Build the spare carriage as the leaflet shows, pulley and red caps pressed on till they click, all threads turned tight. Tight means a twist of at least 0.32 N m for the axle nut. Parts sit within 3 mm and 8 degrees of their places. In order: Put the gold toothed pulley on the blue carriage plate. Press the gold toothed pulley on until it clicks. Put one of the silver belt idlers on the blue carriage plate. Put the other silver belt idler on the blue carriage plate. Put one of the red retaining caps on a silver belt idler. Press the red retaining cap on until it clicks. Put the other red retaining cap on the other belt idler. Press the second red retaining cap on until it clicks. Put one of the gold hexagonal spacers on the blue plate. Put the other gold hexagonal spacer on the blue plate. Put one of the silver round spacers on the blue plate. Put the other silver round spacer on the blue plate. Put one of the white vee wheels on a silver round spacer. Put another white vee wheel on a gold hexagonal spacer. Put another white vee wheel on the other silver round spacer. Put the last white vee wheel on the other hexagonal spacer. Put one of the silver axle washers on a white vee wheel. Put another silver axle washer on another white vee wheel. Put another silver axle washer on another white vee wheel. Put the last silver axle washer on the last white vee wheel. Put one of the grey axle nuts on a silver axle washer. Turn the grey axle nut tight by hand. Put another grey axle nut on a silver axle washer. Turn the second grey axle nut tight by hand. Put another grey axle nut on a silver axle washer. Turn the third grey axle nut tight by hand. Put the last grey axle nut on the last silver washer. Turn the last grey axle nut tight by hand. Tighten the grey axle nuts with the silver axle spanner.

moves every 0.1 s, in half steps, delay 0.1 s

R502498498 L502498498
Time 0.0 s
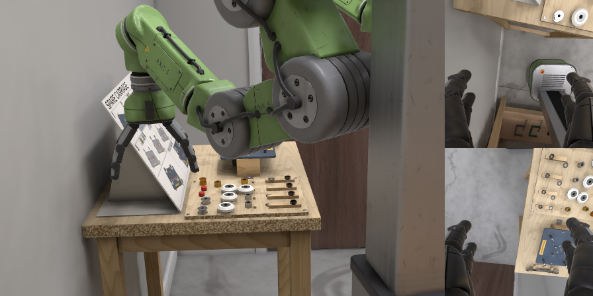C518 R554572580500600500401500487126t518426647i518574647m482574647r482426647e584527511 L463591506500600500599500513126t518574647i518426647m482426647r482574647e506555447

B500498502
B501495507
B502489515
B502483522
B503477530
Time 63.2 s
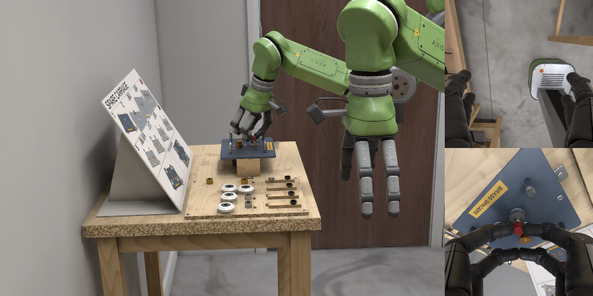C518 R512611616474594523434500425010t518487631i518512631m482506630r482493630e602575593 L550586450500600500501500600126t518574647i518426647m482426647r482574647e614550484

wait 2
R504502500
R504504500
R504508500
R502510500
R502510500
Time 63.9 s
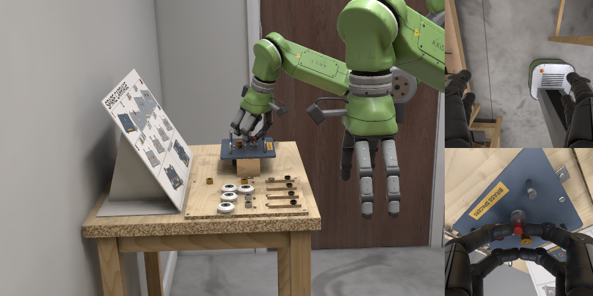C518 R512612616474594523434500425010t518487631i518512631m482506630r482494630e602575593 L550586450500600500501500600126t518574647i518426647m482426647r482574647e614550484

hold
hold
hold
R502498500
hold
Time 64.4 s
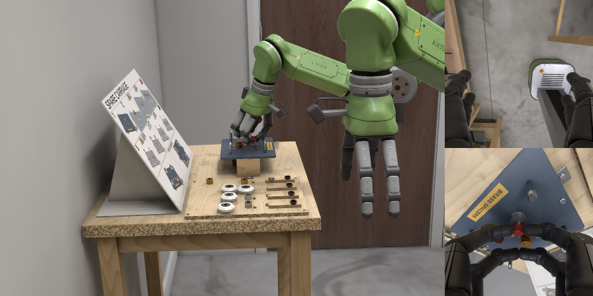C518 R512613616474594523434500425009t518487631i518512630m482506630r482494630e602575593 L550586450500600500501500600126t518574647i518426647m482426647r482574647e614550484

hold
hold
R502502500500502500500i500496499
R502506500500504500500t500501499i500498499m500499499r500501499
Rt500499500i500500499m500501500r500499500
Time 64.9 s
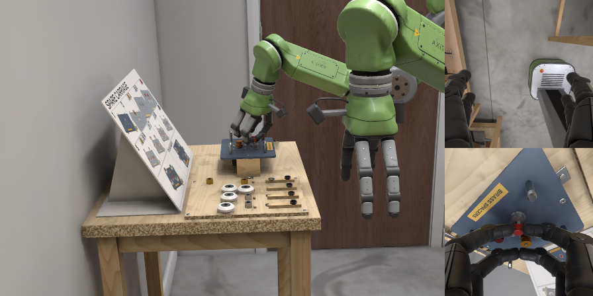C518 R512613616474594523433500426009t518487631i518512630m482506630r482494630e602575593 L550586450500600500501500600126t518574647i518426647m482426647r482574647e614550484

Ri500501500
Rt500498500i500502500m500502500r500498500
R502498502t500498500i500503500m500502500r500498500
R502484502500498500500t500496500i500504500m500504500r500496500
R502472500t500494500i500507500m500511500r500489500
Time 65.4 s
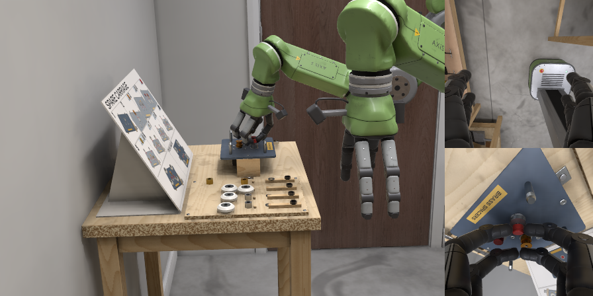C518 R512614616475594523432500426014t518485631i518514630m482508631r482492630e602575593 L550586450500600500501500600126t518574647i518426647m482426647r482574647e614550484

R495476494t500497500i500504500
R491488489r500493500
R489498489
R491506491
R495512494
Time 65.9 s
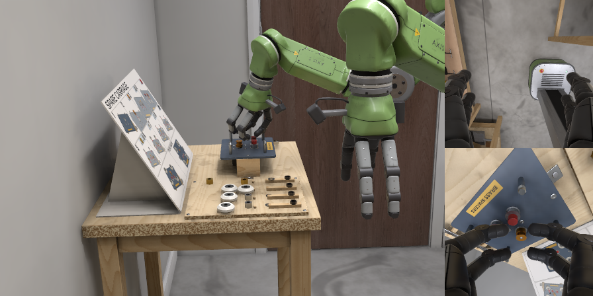C518 R511610615475594523433500426023t518481631i518519630m482519631r482481631e600574593 L550586450500600500501500600126t518574647i518426647m482426647r482574647e614550484

R500516498
R502516500
R504520500
Rt500499502
hold
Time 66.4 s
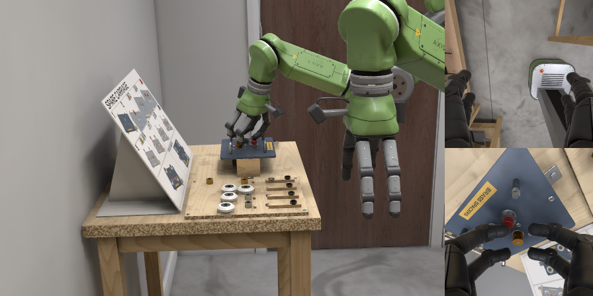C518 R510612614474594523433500426022t518482629i518519630m482519631r482481631e599574592 L550585450500600500501500600126t518574647i518426647m482426647r482574647e614550484

R502508500t500498504
R502500498t500498505
R502494500t500498505
R502490500t500498504
R502492502
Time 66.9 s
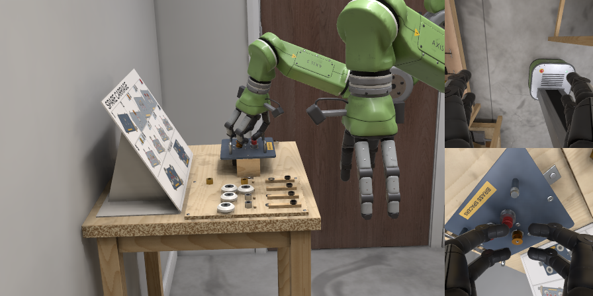C518 R510612614475594523433501426022t518481630i518519630m482519631r482481631e599574592 L550586450500600500501500600126t518574647i518426647m482426647r482574647e614550484

hold
Rt500501498
hold
R502496498498498500500t500498498i500502500m500503500r500497500
R499492494493486495500t500492499i500508500m500508500r500492500
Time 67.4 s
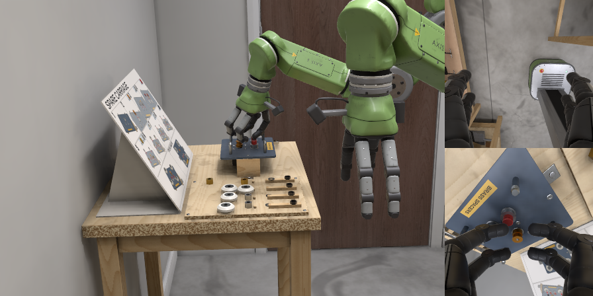C518 R510611614475594523433500426023t518481631i518519630m482519631r482481631e599574592 L550586450500600500501500600126t518574647i518426647m482426647r482574647e614550484

R497488486488472485500t500492500m500508500r500491500
R493484475483448470500i500506500m500506500
R490480465478430458500t500498500r500497500
R491480469482440464500
R496482478490462477500
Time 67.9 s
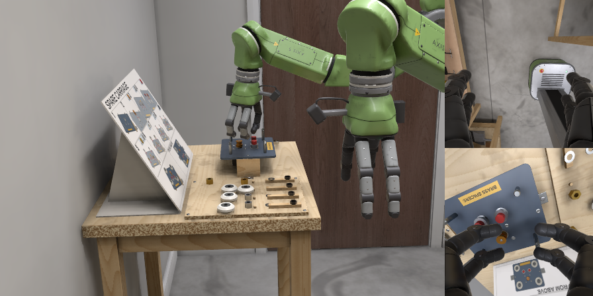C518 R509608608489599506463501407039t518472631i518527630m482527631r482472631e589567595 L550586450500600500501500600126t518574647i518426647m482426647r482574647e614550484

R501490488495482488500
hold
hold
hold
hold
